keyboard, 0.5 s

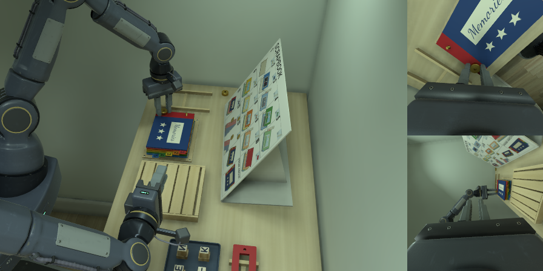R -80 750 720, 22 0 97, 0 100 0, 15. L -110 916 1161, 0 100 0, -88 0 -48, 23. Base. Camera 966, 1 66 75, 100 -2 0

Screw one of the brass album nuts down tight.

L> d1 f1 e19 x23
